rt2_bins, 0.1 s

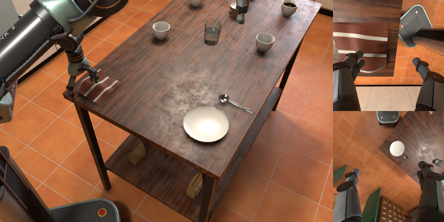R 622 -14 592, 0 0 -100, 0 100 0, 126, tips 0 -75 146, 12 74 147, -12 74 147. L 207 330 68, -3 -3 -100, -71 -71 4, 110, tips 0 64 146, 12 -63 147, -12 -63 147. Camera 357 -608 951, 13 64 -76, 98 -21 -1

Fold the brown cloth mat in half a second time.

0 128 128 128 128 128 128 0 128 128 128 128 128 128 128 128 128 126 127 123 128 128 128 32 128 128 128 128 128 128 128 128 128
